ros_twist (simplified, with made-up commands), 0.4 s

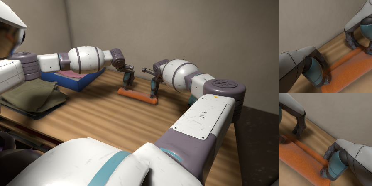R 904 -63 39, -19 4 -98, 98 13 -18, 39, tips 21 28 153, 30 88 154, 5 88 154. L 900 120 55, -8 -4 -100, -99 6 8, 39, tips 21 -28 153, 30 -88 155, 6 -88 155. Base. Camera 19 -249 683, 77 24 -58, 36 -93 9

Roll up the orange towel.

right_twist: {linear: {x: 0.001, y: 0.000, z: 0.015}, angular: {x: 0.00, y: -0.09, z: 0.02}}
right_gripper: {position: 0.041}
right_thumb: {thumb_x: 0.000, thumb_y: 0.000, thumb_z: 0.000}
right_index: {index_x: 0.000, index_y: 0.000, index_z: 0.000}
right_middle: {middle_x: 0.000, middle_y: 0.000, middle_z: 0.000}
left_twist: {linear: {x: -0.031, y: 0.000, z: 0.027}, angular: {x: 0.00, y: -0.43, z: -0.01}}
left_gripper: {position: 0.040}
left_thumb: {thumb_x: 0.000, thumb_y: 0.000, thumb_z: 0.000}
left_index: {index_x: 0.000, index_y: 0.000, index_z: 0.000}
left_middle: {middle_x: 0.000, middle_y: 0.000, middle_z: 0.000}
cmd_vel: {linear: {x: 0.000, y: 0.000}, angular: {z: 0.000}}
